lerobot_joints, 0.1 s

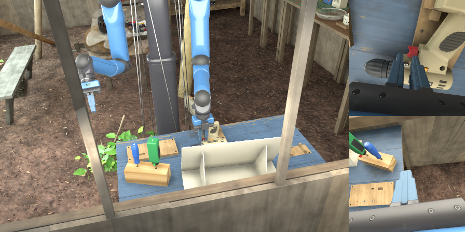R joints 26 -7 130 25 -86 149, 483 -303 1115, 68 15 -72, 21 -98 0, 0. L joints -5 4 88 0 -92 14, 460 179 889, 0 0 -100, -14 99 0, 16. Torso joints 833. Base. Camera 1677 48 1854, -83 0 -56, 5 100 -7
{"right_j1.pos": 25.5, "right_j2.pos": -7.0, "right_j3.pos": 130.2, "right_j4.pos": 25.2, "right_j5.pos": -86.0, "right_j6.pos": 149.3, "right_grip.pos": 0, "left_j1.pos": -5.4, "left_j2.pos": 4.1, "left_j3.pos": 88.1, "left_j4.pos": 0.2, "left_j5.pos": -92.1, "left_j6.pos": 13.7, "left_grip.pos": 17, "t1.pos": 832.6, "forward.pos": 0.0, "left.pos": 0.0, "turn_left.pos": 0.0}

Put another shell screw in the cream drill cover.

{"right_j1.pos": 25.5, "right_j2.pos": -7.1, "right_j3.pos": 130.2, "right_j4.pos": 25.2, "right_j5.pos": -86.0, "right_j6.pos": 149.3, "right_grip.pos": 0, "left_j1.pos": -5.4, "left_j2.pos": 4.0, "left_j3.pos": 88.8, "left_j4.pos": 0.1, "left_j5.pos": -92.7, "left_j6.pos": 13.7, "left_grip.pos": 24, "t1.pos": 832.6, "forward.pos": -0.1, "left.pos": 0.1, "turn_left.pos": 0.0}
